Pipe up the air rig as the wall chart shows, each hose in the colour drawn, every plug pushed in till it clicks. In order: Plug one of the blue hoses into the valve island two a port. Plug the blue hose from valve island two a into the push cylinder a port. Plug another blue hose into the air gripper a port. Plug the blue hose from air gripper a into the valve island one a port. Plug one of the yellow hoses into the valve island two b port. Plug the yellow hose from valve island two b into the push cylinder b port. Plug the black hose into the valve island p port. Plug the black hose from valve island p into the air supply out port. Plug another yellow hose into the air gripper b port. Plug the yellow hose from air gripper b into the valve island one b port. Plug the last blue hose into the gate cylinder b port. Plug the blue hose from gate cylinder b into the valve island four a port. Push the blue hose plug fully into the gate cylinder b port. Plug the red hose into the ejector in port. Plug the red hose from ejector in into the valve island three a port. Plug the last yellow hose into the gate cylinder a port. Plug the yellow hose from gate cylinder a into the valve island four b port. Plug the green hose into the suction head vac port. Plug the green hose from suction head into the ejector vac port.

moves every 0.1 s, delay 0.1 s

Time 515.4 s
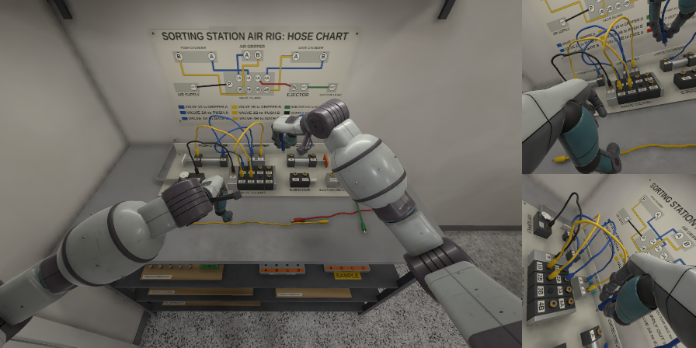C545 R523619404505593537426478564000t518550652i536570656m508562652e605628293 L472643350524596512526505404035t523480640i523403641m509446593e367623266 E500545

R523468491499492500500
R524469491499492500500
R524470491499492500500
R524470490499492501500
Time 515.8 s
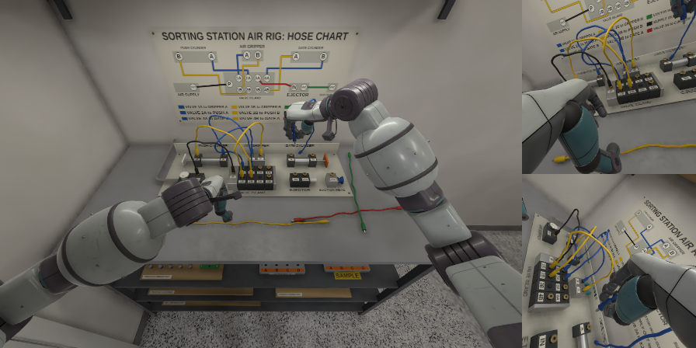C545 R532606400501593537419479555000t518550652i536570656m508562652e614620294 L472643350524596512526505404035t523480640i523403641m509446593e367623266 E500545

R522469487499492501500
R519469483499492500500
R515470479499493500500
R510472475500493500500
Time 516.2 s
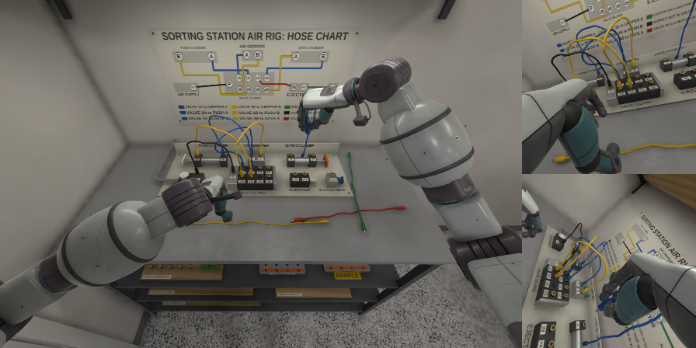C545 R540593394496593537414479545000t518550652i536570656m508562652e623613293 L472643350524596512526505404035t523480640i523403641m509446593e367623266 E500545

R506474472500494500500
R502475470499494500500
R499477468499494500500
R497478467499494500500e507494498
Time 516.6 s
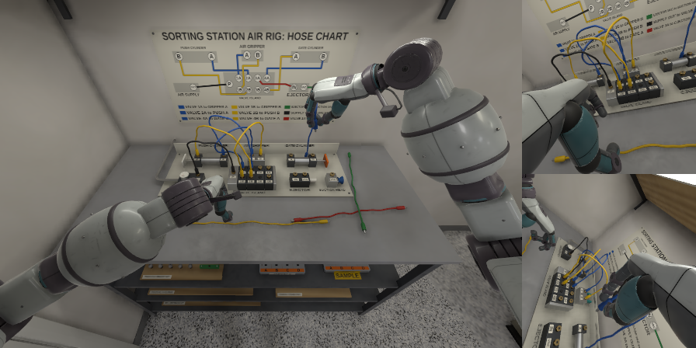C545 R542583383493593537410478538000t518550652i536570656m508562652e628609292 L472643350524596512526505404035t523480640i523403641m509446593e367623266 E500545

R496480466499495500500e506495498
R494481466499495500500e505495498
R493483465499496500500
R491485465499497500500
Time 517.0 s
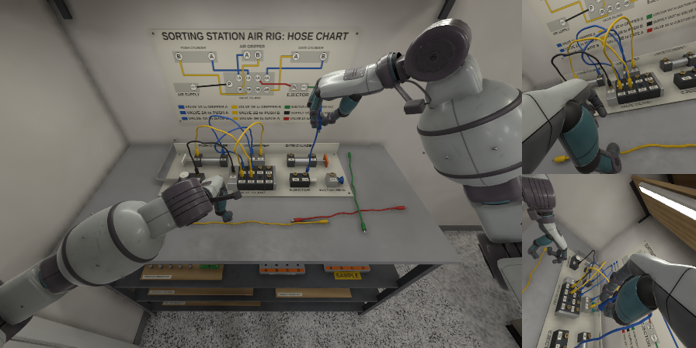C545 R541574369491593536407478531000t518550652i536570656m508562652e632606291 L472643350524596512526505404035t523480640i523403641m509446593e367623266 E500545

R489488465
R487489466
R487491468 L500500500
R488493472
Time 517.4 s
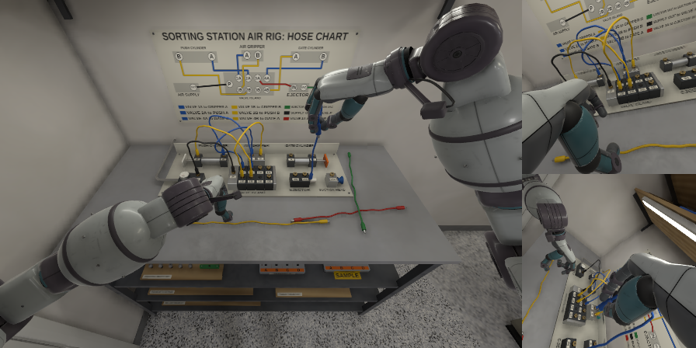C545 R536570355490593536407479530000t518550652i536570656m508562652e634604290 L472643350524596512526505404035t523480640i523403641m509446593e367623266 E500545

R490494476
R491496481e497500504
R493497486
R496499492
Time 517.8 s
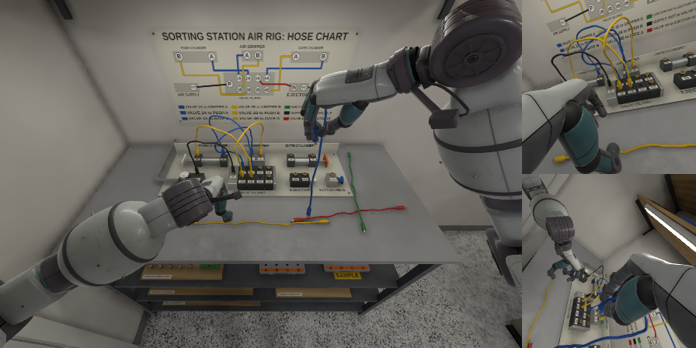C545 R532567345490593535407479530000t518550652i536570656m508562652e634603291 L472643350524596512526505404035t523480640i523403641m509446593e367623266 E500545

hold
hold
hold
hold
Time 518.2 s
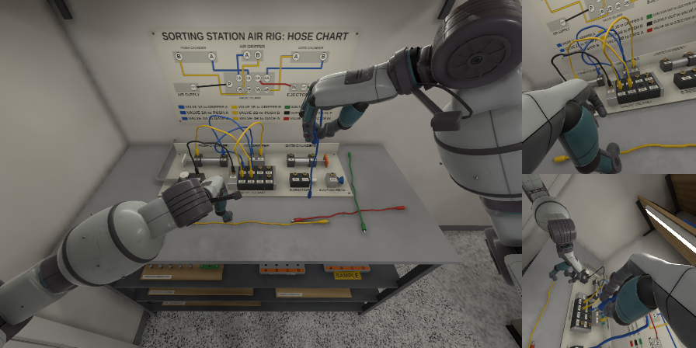C545 R532567344490593535407479530000t518550652i536570656m508562652e633603291 L472643350524596512526505404035t523480640i523403641m509446593e367623266 E500545

hold
hold
hold
hold
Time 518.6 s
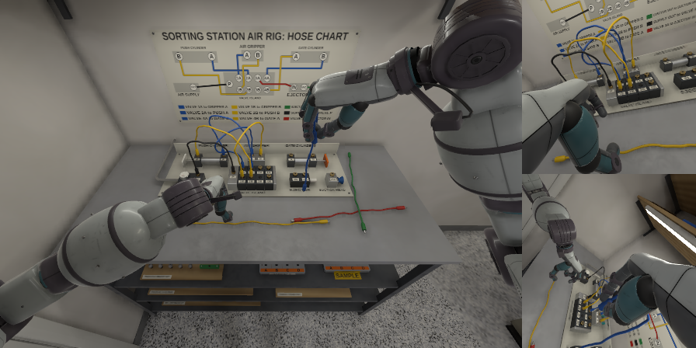C545 R532567344490593535407479530000t518550652i536570656m508562652e633603291 L472643350524596512526505404035t523480640i523403641m509446593e367623266 E500545

hold
hold
hold
hold
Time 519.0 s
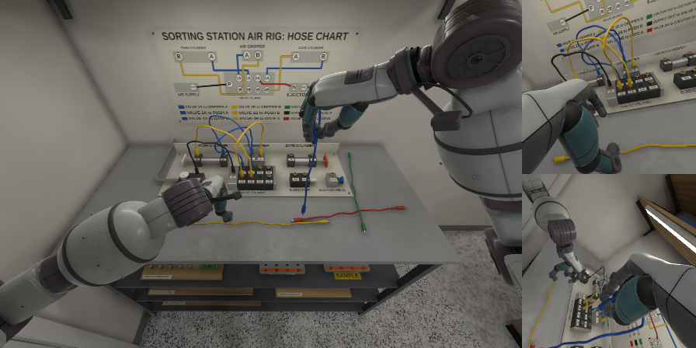C545 R532567344490593535407479530000t518550652i536570656m508562652e633603291 L472643350524596512526505404035t523480640i523403641m509446593e367623266 E500545

hold
hold
hold
hold
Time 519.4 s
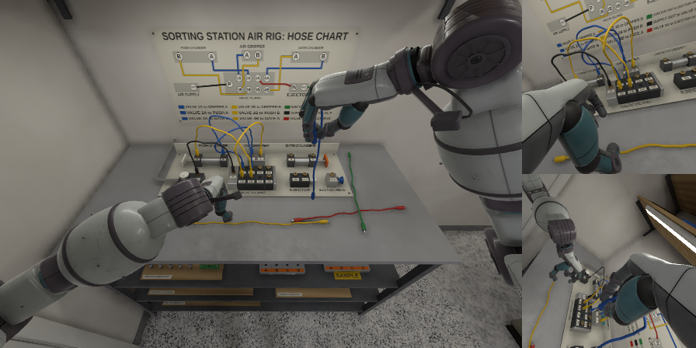C545 R532567344490593535407479530000t518550652i536570656m508562652e633603291 L472643350524596512526505404035t523480640i523403641m509446593e367623266 E500545

hold
hold
hold
hold
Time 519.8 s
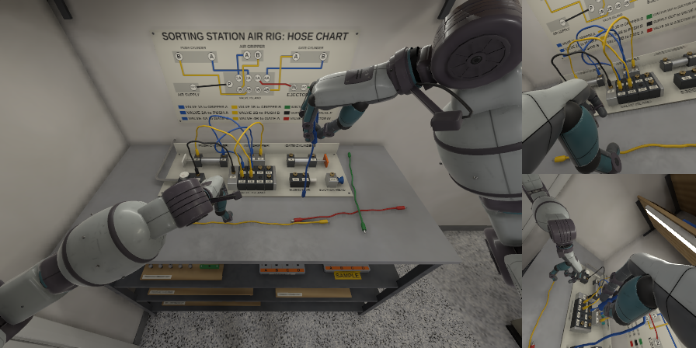C545 R532567344490593535407479530000t518550652i536570656m508562652e633603291 L472643350524596512526505404035t523480640i523403641m509446593e367623266 E500545

hold
hold
hold
hold
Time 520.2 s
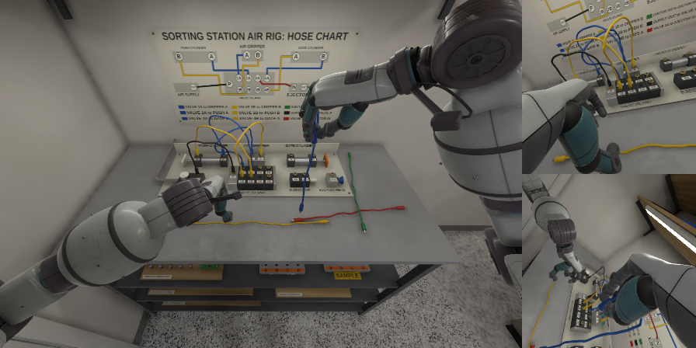C545 R532567344490593535407479530000t518550652i536570656m508562652e633603291 L472643350524596512526505404035t523480640i523403641m509446593e367623266 E500545

hold
hold
hold
hold
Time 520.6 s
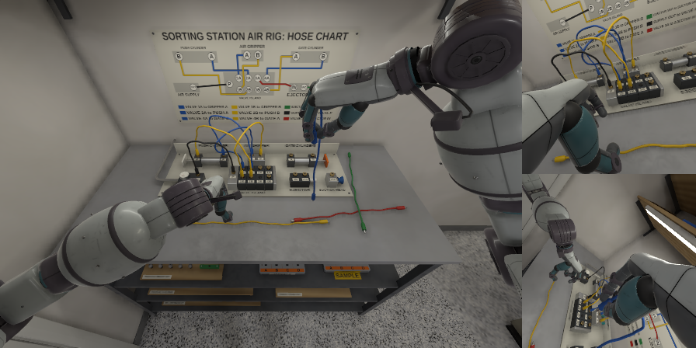C545 R532567344490593535407479530000t518550652i536570656m508562652e633603291 L472643350524596512526505404035t523480640i523403641m509446593e367623266 E500545

hold
hold
hold
hold
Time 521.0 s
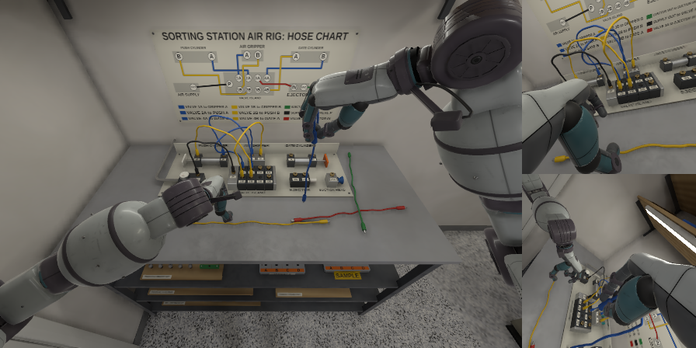C545 R532567344490593535407479530000t518550652i536570656m508562652e633603291 L472643350524596512526505404035t523480640i523403641m509446593e367623266 E500545

hold
hold
hold
hold
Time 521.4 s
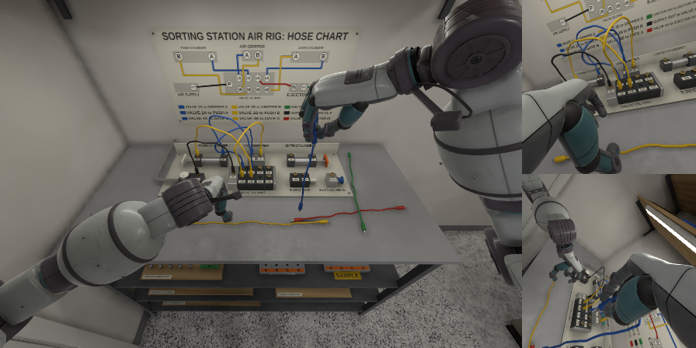C545 R532567344490593535407479530000t518550652i536570656m508562652e633603291 L472643350524596512526505404035t523480640i523403641m509446593e367623266 E500545

hold
hold
hold
hold
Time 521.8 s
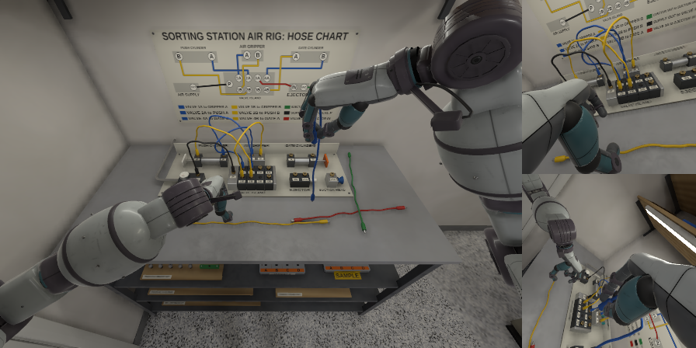C545 R532567344490593535407479530000t518550652i536570656m508562652e633603291 L472643350524596512526505404035t523480640i523403641m509446593e367623266 E500545

hold
hold
hold
hold
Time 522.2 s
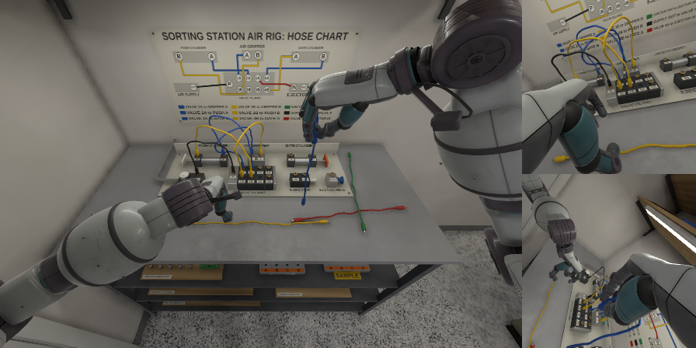C545 R532567344490593535407479530000t518550652i536570656m508562652e633603291 L472643350524596512526505404035t523480640i523403641m509446593e367623266 E500545

hold
hold
hold
hold
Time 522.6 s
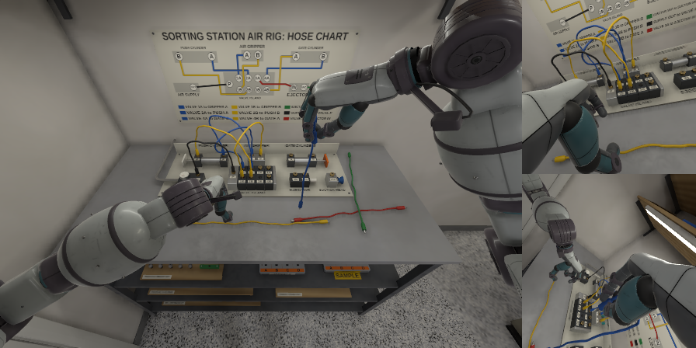C545 R532567344490593535407479530000t518550652i536570656m508562652e633603291 L472643350524596512526505404035t523480640i523403641m509446593e367623266 E500545

hold
hold
hold
hold
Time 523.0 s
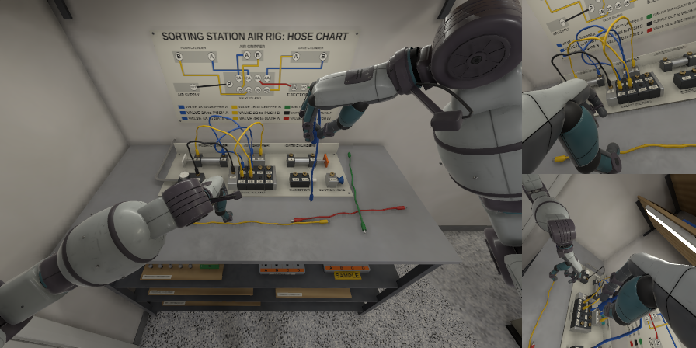C545 R532567344490593535407479530000t518550652i536570656m508562652e633603291 L472643350524596512526505404035t523480640i523403641m509446593e367623266 E500545

hold
hold
hold
hold
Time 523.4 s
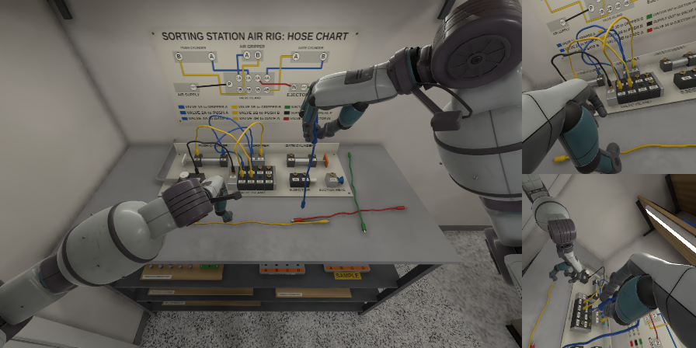C545 R532567344490593535407479530000t518550652i536570656m508562652e633603291 L472643350524596512526505404035t523480640i523403641m509446593e367623266 E500545

hold
hold
hold
hold
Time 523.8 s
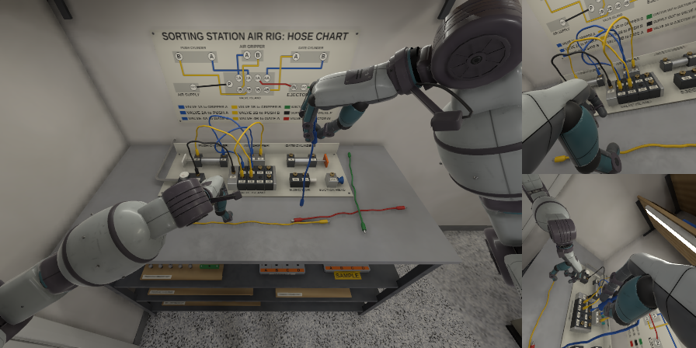C545 R532567344490593535407479530000t518550652i536570656m508562652e633603291 L472643350524596512526505404035t523480640i523403641m509446593e367623266 E500545

hold
hold
hold
hold
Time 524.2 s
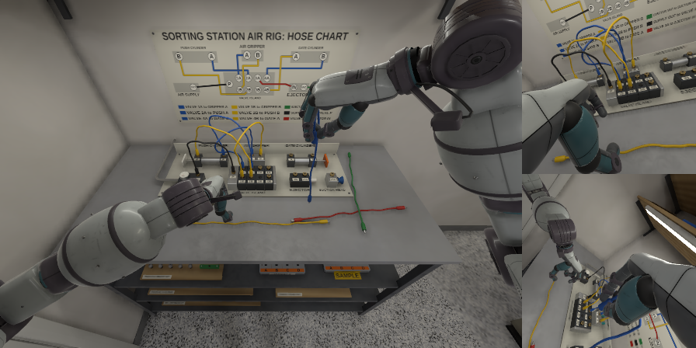C545 R532567344490593535407479530000t518550652i536570656m508562652e633603291 L472643350524596512526505404035t523480640i523403641m509446593e367623266 E500545

hold
hold
hold
hold
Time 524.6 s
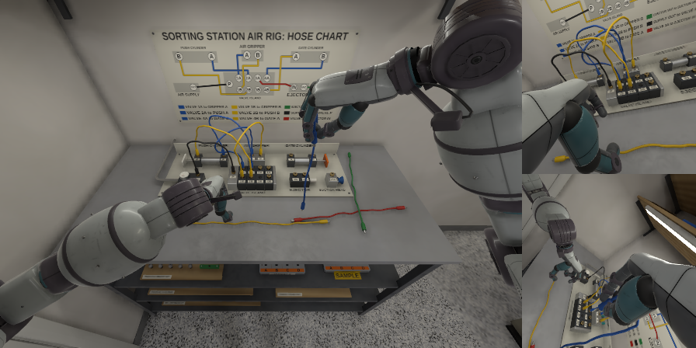C545 R532567344490593535407479530000t518550652i536570656m508562652e633603291 L472643350524596512526505404035t523480640i523403641m509446593e367623266 E500545

hold
hold
hold
hold
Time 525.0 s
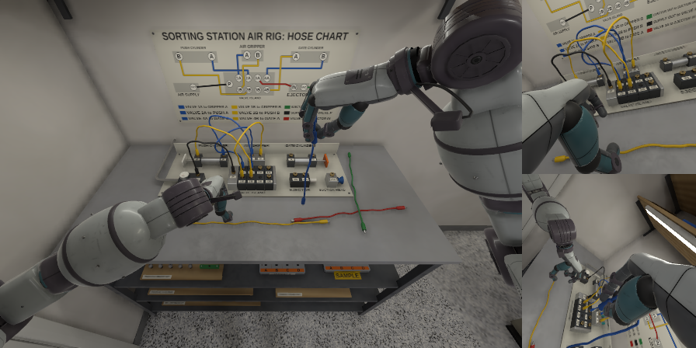C545 R532567344490593535407479530000t518550652i536570656m508562652e633603291 L472643350524596512526505404035t523480640i523403641m509446593e367623266 E500545

hold
hold
hold
hold
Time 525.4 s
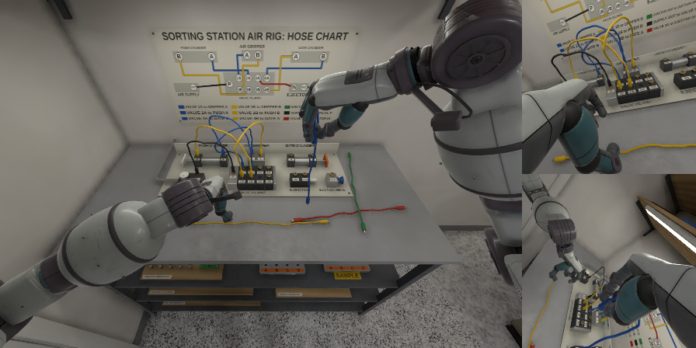C545 R532567344490593535407479530000t518550652i536570656m508562652e633603291 L472643350524596512526505404035t523480640i523403641m509446593e367623266 E500545

hold
hold
hold
hold
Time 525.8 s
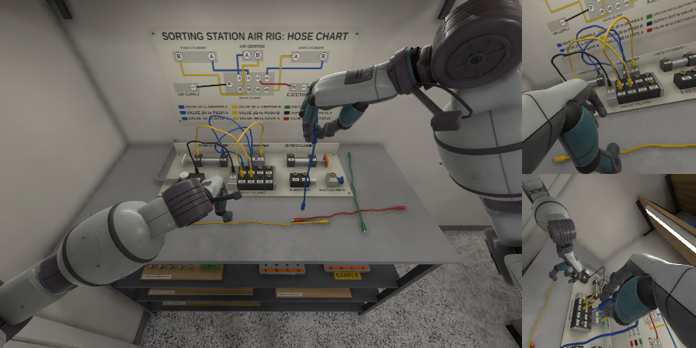C545 R532567344490593535407479530000t518550652i536570656m508562652e633603291 L472643350524596512526505404035t523480640i523403641m509446593e367623266 E500545

hold
hold
hold
hold
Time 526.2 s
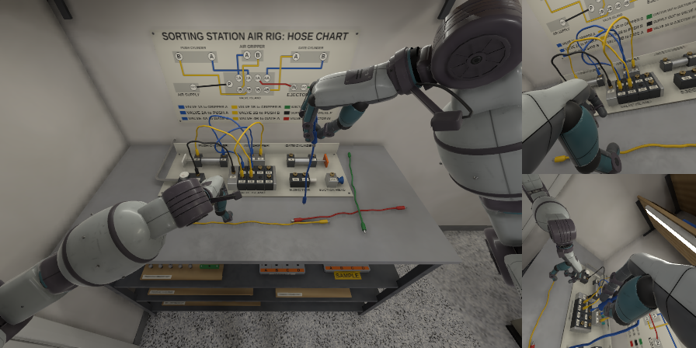C545 R532567344490593535407479530000t518550652i536570656m508562652e633603291 L472643350524596512526505404035t523480640i523403641m509446593e367623266 E500545

hold
hold
hold
hold
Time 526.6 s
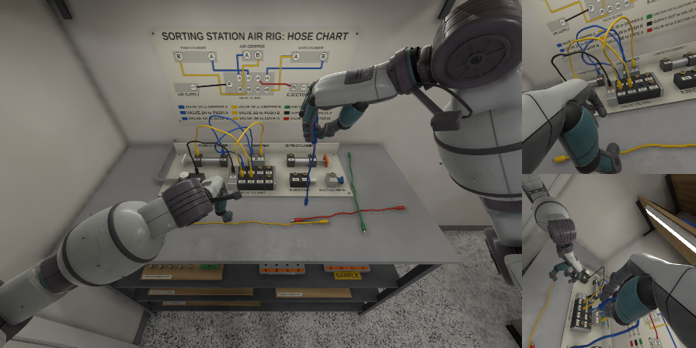C545 R532567344490593535407479530000t518550652i536570656m508562652e633603291 L472643350524596512526505404035t523480640i523403641m509446593e367623266 E500545

hold
hold
hold
hold
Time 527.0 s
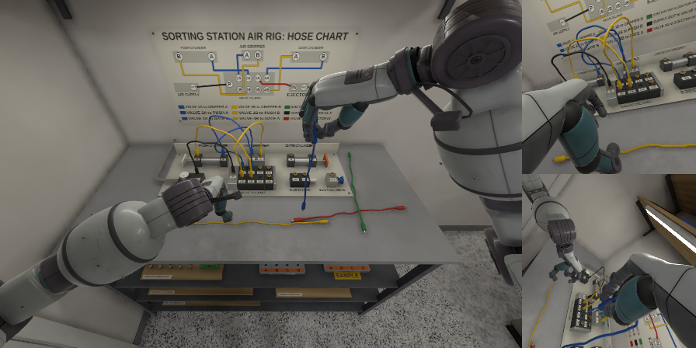C545 R532567344490593535407479530000t518550652i536570656m508562652e633603291 L472643350524596512526505404035t523480640i523403641m509446593e367623266 E500545

hold
hold
hold
hold
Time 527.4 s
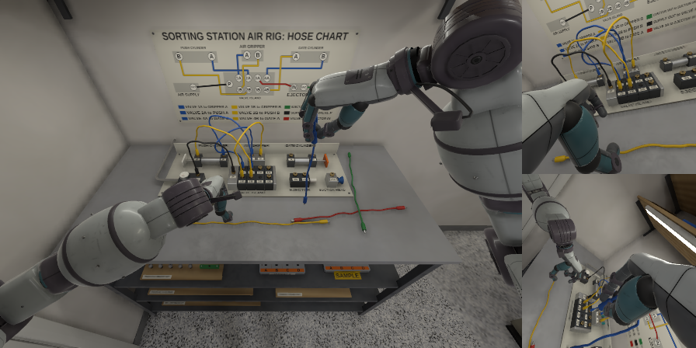C545 R532567344490593535407479530000t518550652i536570656m508562652e633603291 L472643350524596512526505404035t523480640i523403641m509446593e367623266 E500545

hold
hold
hold
hold
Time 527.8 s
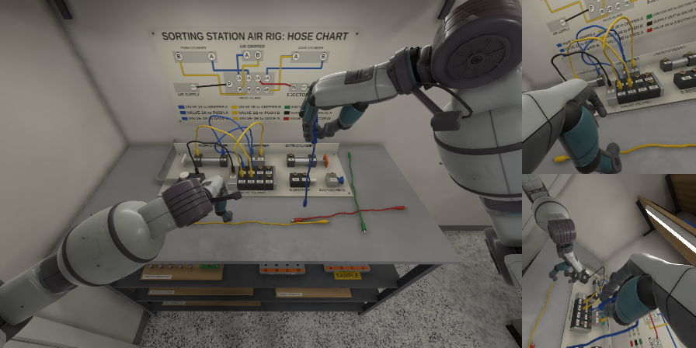C545 R532567344490593535407479530000t518550652i536570656m508562652e633603291 L472643350524596512526505404035t523480640i523403641m509446593e367623266 E500545

hold
hold
hold
hold
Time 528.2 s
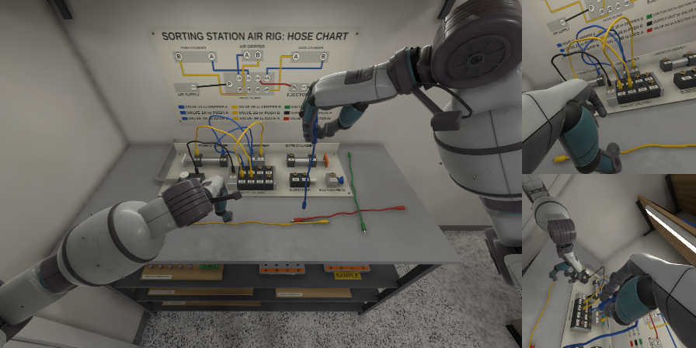C545 R532567344490593535407479530000t518550652i536570656m508562652e633603291 L472643350524596512526505404035t523480640i523403641m509446593e367623266 E500545

hold
hold
hold
hold
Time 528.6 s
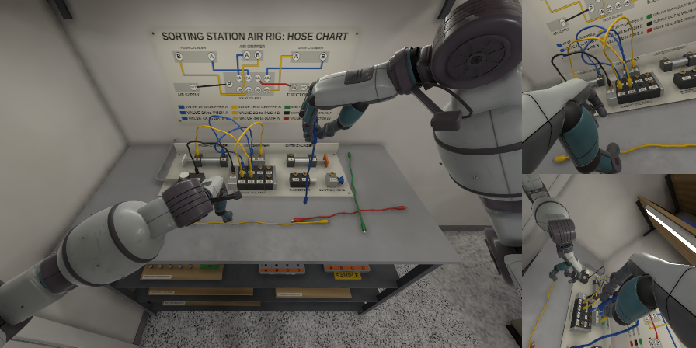C545 R532567344490593535407479530000t518550652i536570656m508562652e633603291 L472643350524596512526505404035t523480640i523403641m509446593e367623266 E500545

hold
hold
hold
hold
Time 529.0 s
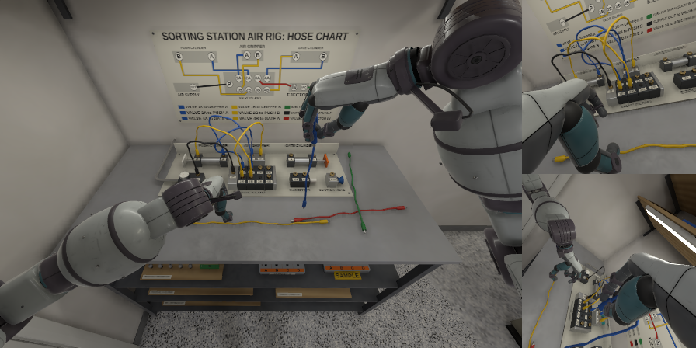C545 R532567344490593535407479530000t518550652i536570656m508562652e633603291 L472643350524596512526505404035t523480640i523403641m509446593e367623266 E500545

hold
hold
hold
hold
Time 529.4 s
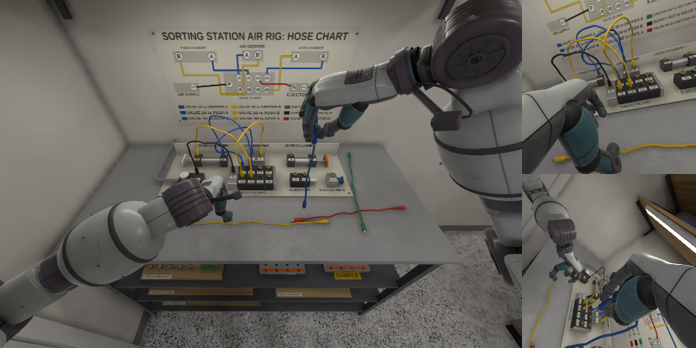C545 R532567344490593535407479530000t518550652i536570656m508562652e633603291 L472643350524596512526505404035t523480640i523403641m509446593e367623266 E500545

hold
hold
hold
hold
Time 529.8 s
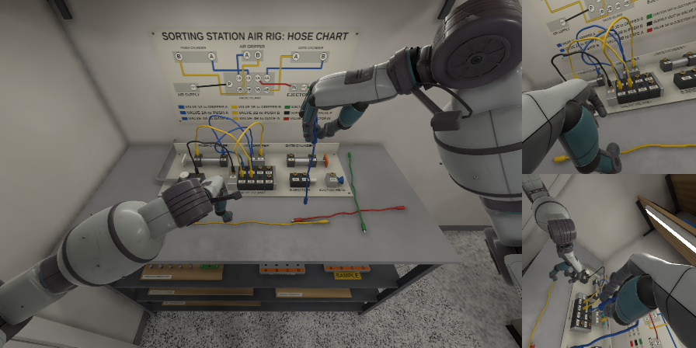C545 R532567344490593535407479530000t518550652i536570656m508562652e633603291 L472643350524596512526505404035t523480640i523403641m509446593e367623266 E500545

hold
hold
hold
hold
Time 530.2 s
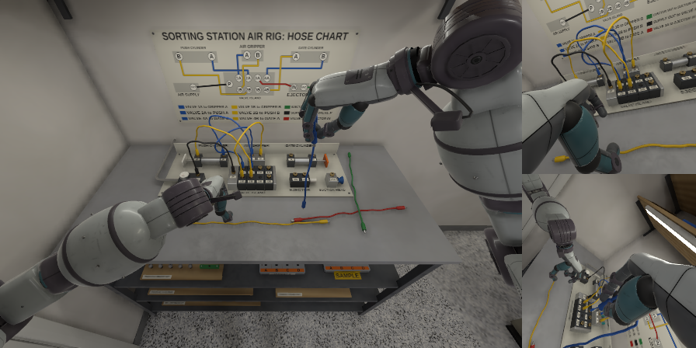C545 R532567344490593535407479530000t518550652i536570656m508562652e633603291 L472643350524596512526505404035t523480640i523403641m509446593e367623266 E500545

hold
hold
hold
hold
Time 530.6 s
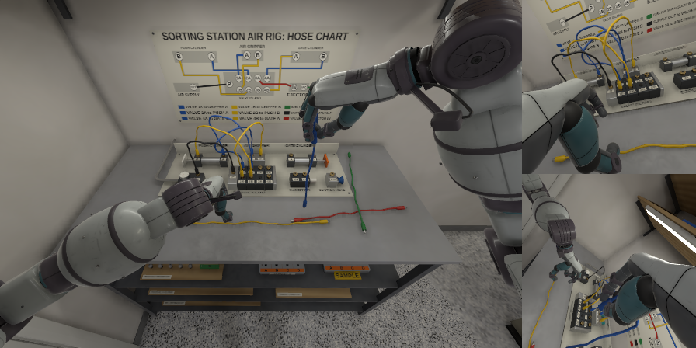C545 R532567344490593535407479530000t518550652i536570656m508562652e633603291 L472643350524596512526505404035t523480640i523403641m509446593e367623266 E500545

hold
hold
hold
hold
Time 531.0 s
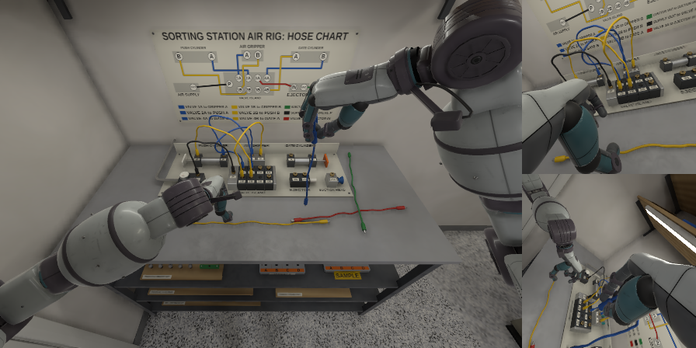C545 R532567344490593535407479530000t518550652i536570656m508562652e633603291 L472643350524596512526505404035t523480640i523403641m509446593e367623266 E500545

hold
L503497501500503496500t500497495i501503495
L507494503500506491500t500496497i500503499
L510492505501508487500t500490498i501510498m500500498
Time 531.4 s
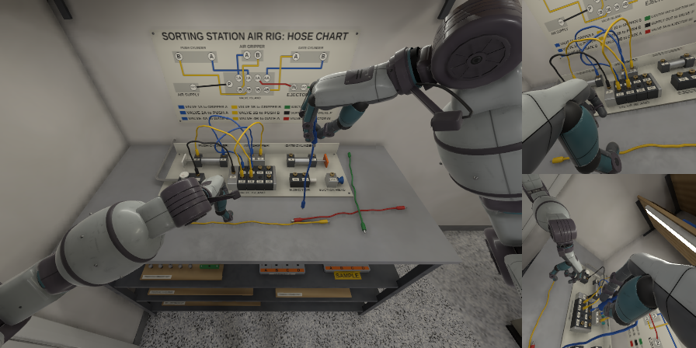C545 R532567344490593535407479530000t518550652i536570656m508562652e633603291 L473642350527596511524504403032t523479638i524405639m509446593e367622265 E500545

L512492505501509485500t501499497i501502497m499500500
L513491505501510484500t501497500i501503498
L513490506501510484500t501492498i501507497m500500497
L513490506501510483500t500502498i500498499m500500501e489492491
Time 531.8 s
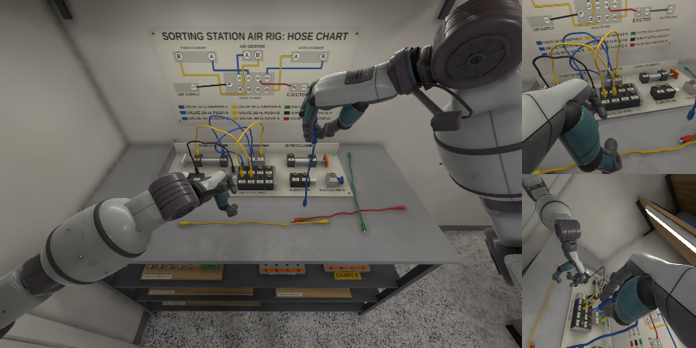C545 R532567344490593535407479530000t518550652i536570656m508562652e633603291 L479638352547588507512502401025t524474636i525410637m508446592e363620261 E500545

L514491506501510482500t500504499e490493492
L514491506501510482500t500506498
R500499500 L514491507501510483500
L515492507502510483500
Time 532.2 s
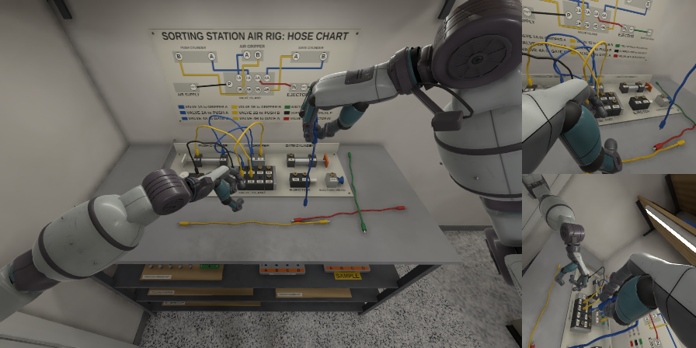C545 R532567344490593535407479530000t518550652i536570656m508562652e633603291 L486634354566575500498502400028t524475634i525408635m508446593e359618259 E500545

L515493507502510482500
L515494508501510482500
L517492510501510483500
L524491515501510483500
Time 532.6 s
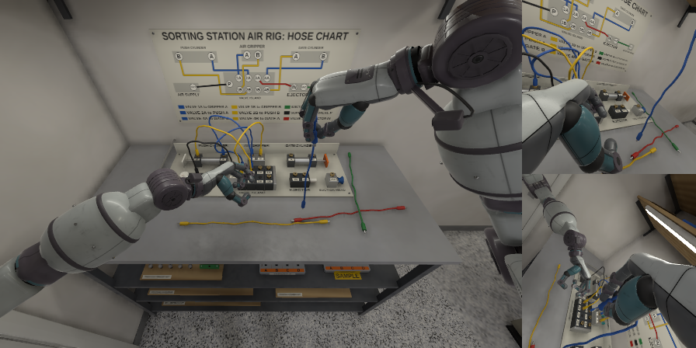C545 R532567344490593535407479530000t518550652i536570656m508562652e633603291 L493630357581558491484506401028t524475633i525408635m508446593e359616260 E500545

L533491519501510483500
L541492524501510483500
L544493527501509484500
L542494526501508485500
